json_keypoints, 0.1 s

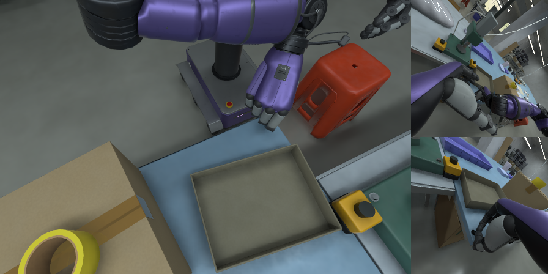R 679 -209 17, 0 0 -100, 69 -72 0, 0, tips 29 69 196, 32 93 198, 12 78 113, -17 74 101, -38 72 92. L 572 56 333, -12 -98 -17, -93 5 35, 168, tips 26 18 216, 37 -182 218, 7 -183 219, -22 -184 213, -49 -181 180. Camera 941 -565 669, -41 16 -90, 41 91 -2
{"right": {"points": [679.1, -209.2, 136.6, 672.2, -202.1, 16.6, 686.0, -216.6, 16.6], "thumb": [28.9, 69.0, 195.7], "index": [32.5, 92.7, 198.1], "middle": [11.7, 78.2, 113.2], "ring": [-17.2, 73.6, 100.5], "little": [-37.6, 71.6, 91.5]}, "left": {"points": [586.3, 173.1, 353.1, 484.4, 60.5, 366.4, 660.0, 50.7, 299.9], "thumb": [26.3, 18.5, 216.2], "index": [36.9, -182.3, 218.3], "middle": [7.0, -182.9, 219.3], "ring": [-21.9, -184.0, 212.7], "little": [-49.1, -180.7, 180.0]}}

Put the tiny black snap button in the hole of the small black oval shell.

{"right": {"points": [679.4, -208.9, 130.7, 672.5, -201.8, 10.7, 686.3, -216.3, 10.7], "thumb": [29.3, 72.9, 193.9], "index": [32.9, 89.6, 196.2], "middle": [11.6, 77.5, 113.6], "ring": [-17.4, 74.0, 99.8], "little": [-36.9, 71.5, 92.3]}, "left": {"points": [586.3, 173.0, 353.1, 484.3, 60.4, 366.4, 659.9, 50.5, 300.0], "thumb": [26.2, 18.5, 216.2]}}
